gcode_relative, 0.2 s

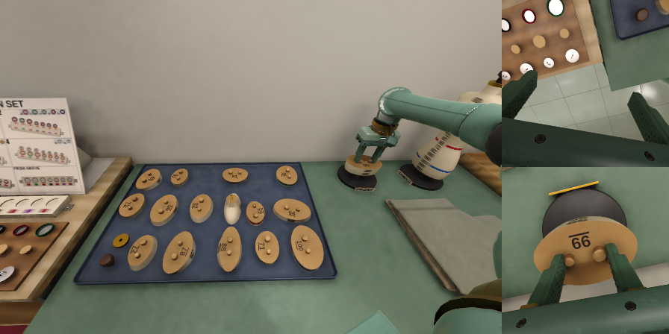R 486 -620 92, 1 0 -100, 42 91 1, 49. L 518 386 262, 0 0 -100, -78 -62 0, 110. Base. Camera 168 -33 521, 69 -29 -67, -39 -92 0

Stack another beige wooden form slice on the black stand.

T1 G91 G1 X0.1 Y-0.4 Z0.2 A0.0 B0.0 C0.0 S43.7
